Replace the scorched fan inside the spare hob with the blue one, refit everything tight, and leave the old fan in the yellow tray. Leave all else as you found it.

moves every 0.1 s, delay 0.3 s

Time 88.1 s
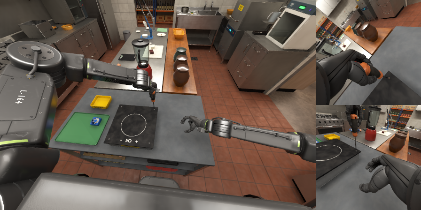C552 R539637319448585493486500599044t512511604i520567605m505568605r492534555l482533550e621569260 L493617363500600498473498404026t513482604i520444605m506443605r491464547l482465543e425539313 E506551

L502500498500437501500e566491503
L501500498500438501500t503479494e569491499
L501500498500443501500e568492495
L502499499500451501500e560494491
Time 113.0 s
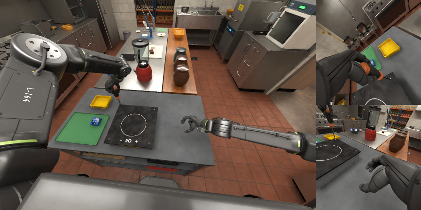C552 R539637319448585493486500599044t512511604i520567605m505568605r492534555l482533550e621569260 L433617371500600500600500503026t513482605i520444606m506443605r491464547l482465543e426535313 E506551

L499492499500511501500
L499493498500521500500
L499496498500536500500
L499498497500552500500e461494482
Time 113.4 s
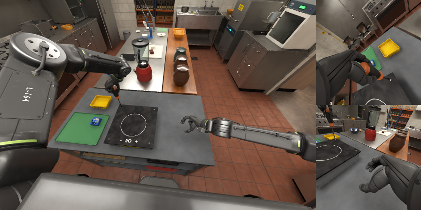C552 R539637319448585493486500599044t512511604i520567605m505568605r492534555l482533550e621569260 L433617371500600500600500501026t513482605i520443606m506443605r491464547l482465543e426535313 E506552

L500499498500564500500e442508473
L501499498500571499500e430524465
L500499498500573499500e428536458
L498498499501574499500e436540456
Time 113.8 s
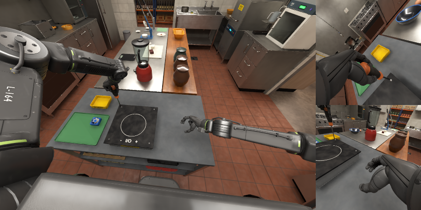C552 R539637318448585493486500599044t512511604i520567605m505568605r492534555l482533550e621569260 L432616371500600499592500461026t513482605i520443606m506443605r491464547l482465543e419531309 E506551

L497497499502573500500
L496497499502572500500e464524466
L497497499502569499500e478515477
L497498500502565499500
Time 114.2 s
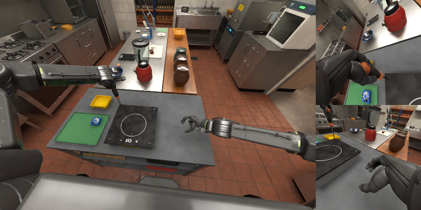C552 R539637319448585493486500599044t512511604i520567605m505568605r492534555l482533550e621569260 L433616371501600497535497407026t513482605i520443606m506443605r491464547l482465543e398540298 E506552

L498497502503561498500e494521495
L498497502503561498500
L498497501502565498500
L500497500501570497500
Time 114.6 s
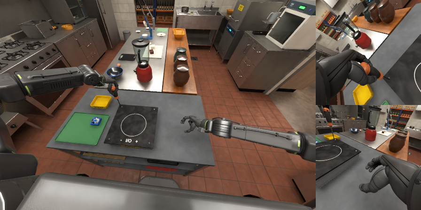C552 R539637319448585493486500599044t512511604i520567605m505568605r492534555l482533550e621569260 L432616370498600497461496408026t513482605i520443606m506443605r491464547l482465543e388546289 E506552

L502497499501572497500
L503498498501565496500
L503499498501554497500e546507538
L502498497500536498500
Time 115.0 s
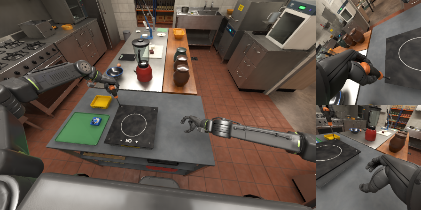C552 R539637319448585493486500599044t512511604i520567605m505568605r492534555l482533550e622569260 L431616371497600498410497456026t513482605i520443606m506443605r491464547l482465543e391554292 E506552

L501497498500520500500
L500497498
hold
hold
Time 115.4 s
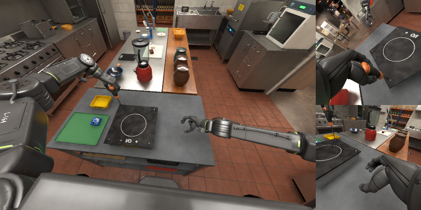C552 R539637318448585493486500599044t512511604i520567605m505568605r492534555l482533550e621569260 L432616371500600500401501510026t513482605i520443606m506443605r491464547l482465543e403558303 E506551

hold
hold
L500500499501500500500
L499502499
